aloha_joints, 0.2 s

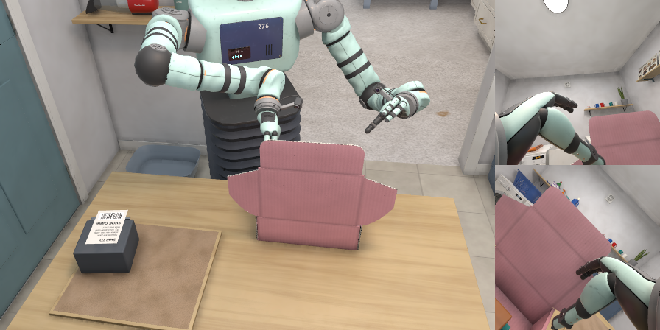R joints 97 35 -93 116 81 -129 170, 496 -46 207, 41 -10 -91, 86 -29 42, 75, tips 13 -5 105, 18 83 106, 3 84 105. L joints 23 29 5 105 108 -42 -7, 545 188 296, 40 -86 -31, -63 -1 -78, 81, tips 13 10 103, 18 -89 104, 3 -90 105. Torso joints 280. Base. Camera 1314 -254 843, -78 14 -61, 21 98 -5
[0.409, 0.505, 0.083, 1.828, 1.887, -0.740, -0.115, 1.00, 0.013, 0.010, 0.103, 0.018, -0.089, 0.104, 0.003, -0.090, 0.105, 1.699, 0.607, -1.619, 2.026, 1.414, -2.245, 2.958, 0.94, 0.013, -0.005, 0.105, 0.018, 0.083, 0.106, 0.003, 0.084, 0.105, 0.280, 0.000, 0.000, 0.000]

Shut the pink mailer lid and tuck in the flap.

[0.438, 0.450, 0.011, 1.853, 1.746, -0.655, -0.045, 1.00, 0.013, 0.010, 0.103, 0.018, -0.089, 0.104, 0.003, -0.090, 0.105, 1.484, 0.680, -1.495, 2.162, 1.314, -2.575, 3.030, 0.94, 0.013, -0.004, 0.105, 0.018, 0.082, 0.106, 0.004, 0.084, 0.105, 0.279, 0.000, 0.000, 0.000]
